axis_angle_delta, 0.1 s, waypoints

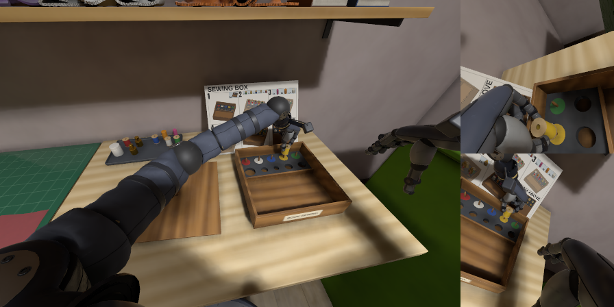R 494 -225 1036, 0 0 -100, 94 34 0, 96, tips 15 -12 123, 21 106 124, 4 106 125, -13 107 122, -28 104 102. L 694 -13 884, 0 1 -100, -87 50 0, 13, tips 15 -28 124, 15 -66 125, 6 -45 63, -10 -43 56, -22 -42 51. Base. Head 20 42. Camera 129 28 1310, 70 25 -67, 34 -94 0

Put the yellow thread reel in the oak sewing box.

right position: 0.0 0.0 0.0; rotation: 0.08 -0.09 -0.99 0.9
left position: 0.0 0.0 -0.6; rotation: -0.10 -0.09 0.99 0.6; gripper: 0.0; thumb: 0.1 -1.0 -0.2; index: 0.2 1.0 -0.2; middle: 0.0 0.0 0.0; ring: 0.0 0.0 0.0; little: 0.1 0.1 0.0
base: 0.0 0.0 -0.1
head: -0.2 0.9
